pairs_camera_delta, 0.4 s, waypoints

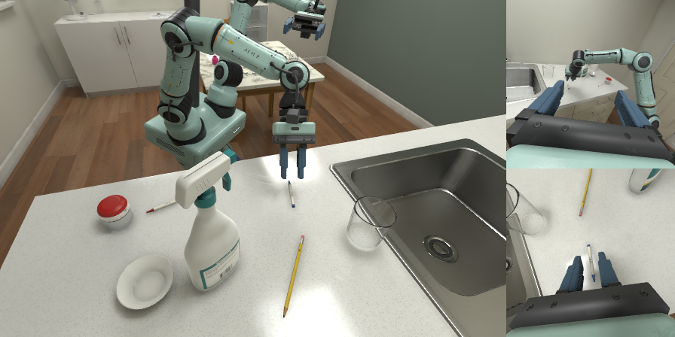R 95 12 620, 0 99 14, -100 0 -2, 30. L 156 -441 816, -36 66 -66, -93 -30 20, 94. Camera 487, 1 -75 -66

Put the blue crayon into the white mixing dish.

R: position x=+7 y=+31 z=+16 rotation rx=+0.0 ry=+0.0 rz=-0.1 | L: position x=+0 y=+0 z=+0
